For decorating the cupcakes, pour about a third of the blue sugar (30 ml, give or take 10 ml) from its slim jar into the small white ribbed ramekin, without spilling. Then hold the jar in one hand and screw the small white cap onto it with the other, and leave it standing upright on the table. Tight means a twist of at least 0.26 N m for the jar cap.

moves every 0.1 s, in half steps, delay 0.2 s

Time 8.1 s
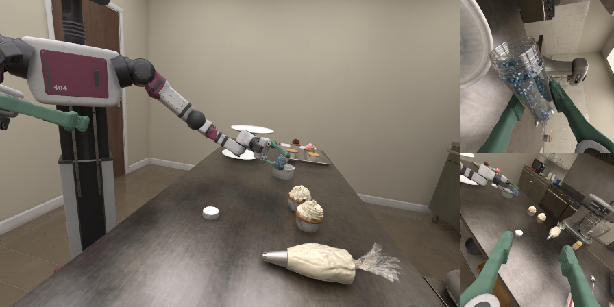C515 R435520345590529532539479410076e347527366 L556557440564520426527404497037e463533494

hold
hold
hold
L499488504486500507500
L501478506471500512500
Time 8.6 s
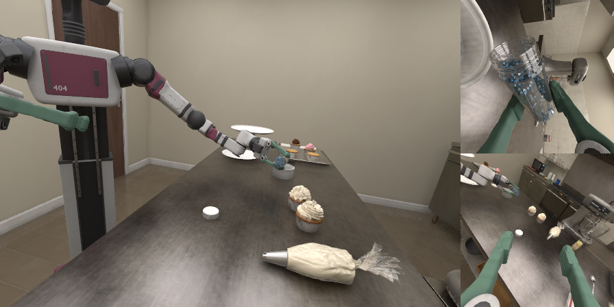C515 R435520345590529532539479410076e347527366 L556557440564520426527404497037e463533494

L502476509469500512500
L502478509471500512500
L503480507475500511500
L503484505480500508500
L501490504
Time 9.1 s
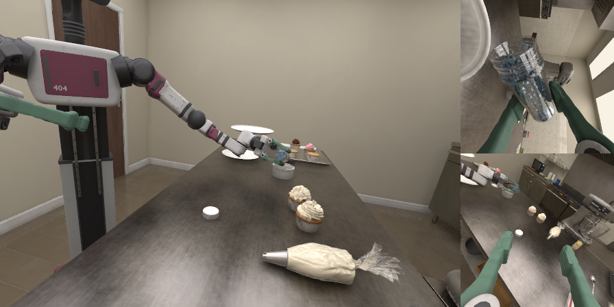C515 R435520345590529532539479410076e347527366 L557552442563510423536409518037e464533493

hold
hold
hold
hold
hold
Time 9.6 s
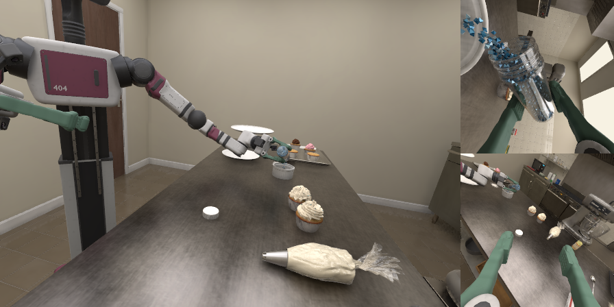C515 R435520345590529532539479410076e347527366 L557550442562505422539412526037e464532492

hold
hold
hold
hold
hold
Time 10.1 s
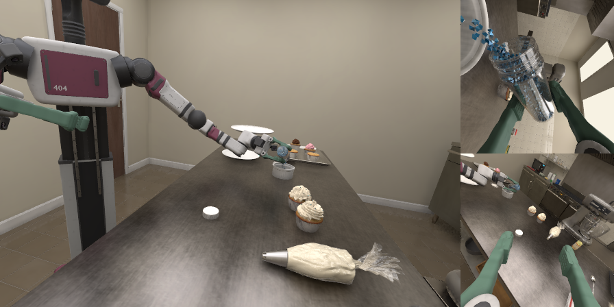C515 R435520345590529532539479410076e347527366 L557550442562505422539412526037e464532492

hold
hold
hold
hold
hold
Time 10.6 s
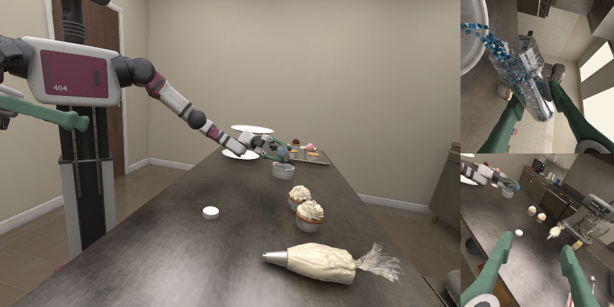C515 R435520345590529532539479410076e347527366 L557550442562505422539412526037e464532492

hold
hold
hold
hold
hold
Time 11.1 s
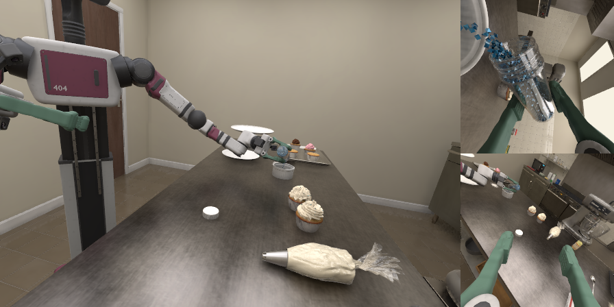C515 R435520345590529532539479410076e347527366 L557550442562505422539412526037e464532492

hold
hold
hold
hold
hold
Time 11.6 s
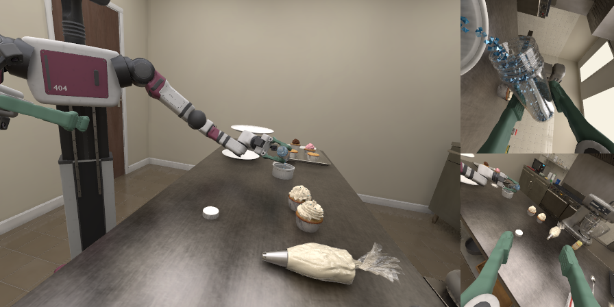C515 R435520345590529532539479410076e347527366 L557550442562505422539412526037e464532492

hold
hold
hold
hold
hold
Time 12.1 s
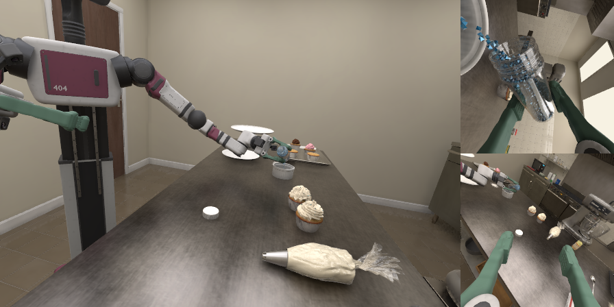C515 R435520345590529532539479410076e347527366 L557550442562505422539412526037e464532492

hold
hold
hold
hold
hold
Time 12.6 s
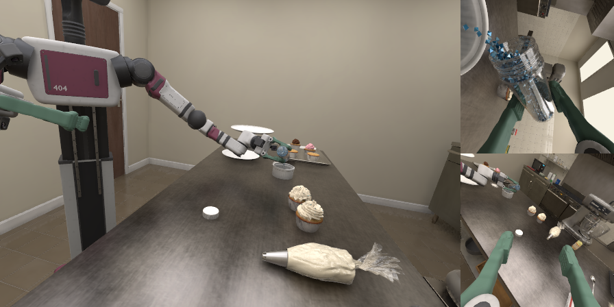C515 R435520345590529532539479410076e347527366 L557550442562505422539412526037e464532492

hold
hold
hold
hold
L498502500502500498500
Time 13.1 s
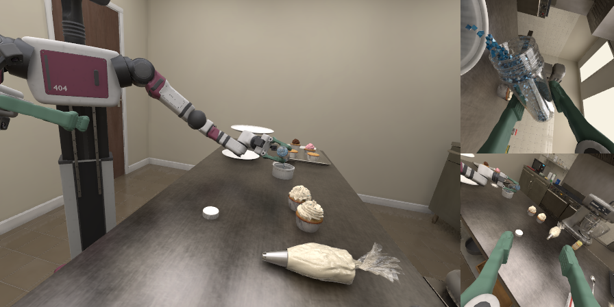C515 R435520345590529532539479410076e347527366 L557550442562505422539412526037e464532492

L497512493516500493500
L494524489531500486500
L494528489540500484500
L494528491543500482500
L495520493543500480500
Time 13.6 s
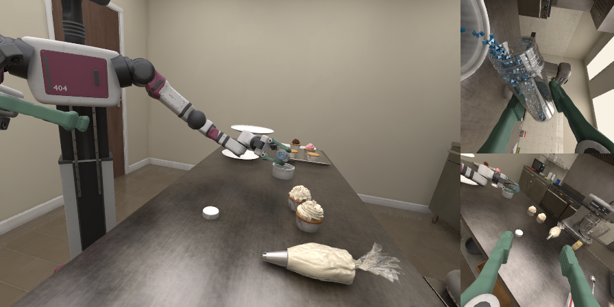C515 R435520345590529532539479410076e347527366 L557553441563511423534407515037e464533493

L495512495543500480500
L490500490543504480500
L480490479537512479500
L456484454523526480500
L435484431510536480500
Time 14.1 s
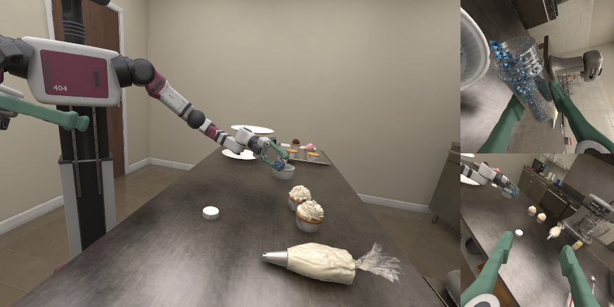C515 R435520345590529532539479410076e347527366 L555558438566530431516405474037e463532497

L425482421504540478500
L423482421503542478500
L422480422501540476500
L420480424497538473500
L419480426496538473500
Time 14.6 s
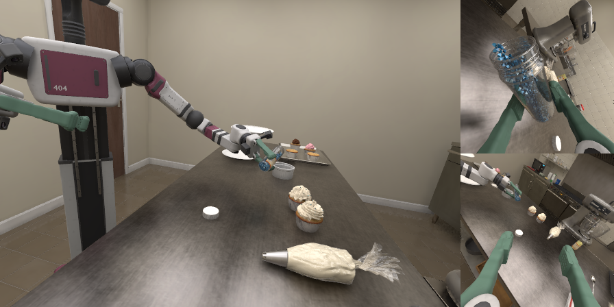C515 R435520345590529532539479410076e347527366 L539554421549527417486408462037e461534498

L419480426496536473500
L417480428496534471500
L417480429494534470500
L418480432492534470500
L418482432490534467500
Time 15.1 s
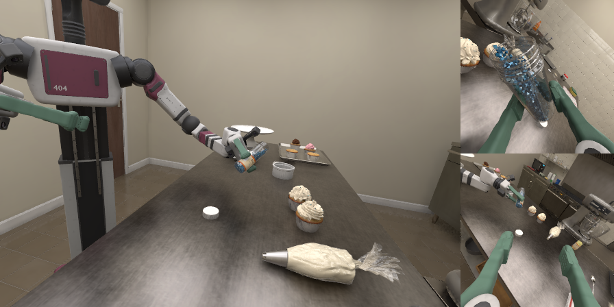C515 R435520345590529532539479410076e347527366 L516548400523514404450417476037e458540492

L416482433490532467500
L416482433490532467500
L413482435490532467500
L413482435490532469500
L415482435490530469500
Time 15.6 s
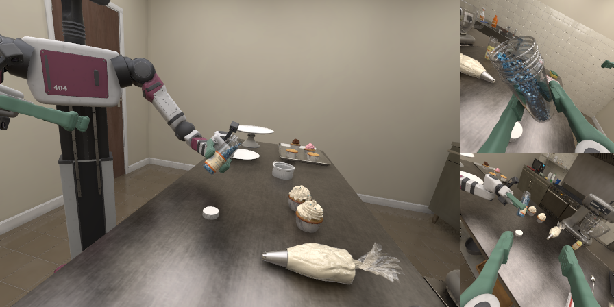C515 R435520345590529532539479410076e347527366 L493543381495503400423436502037e454545478

L415484437489530467500
L415484437489530467500
L415482437490530467500
L415482439490528467500
L415484439489528467500
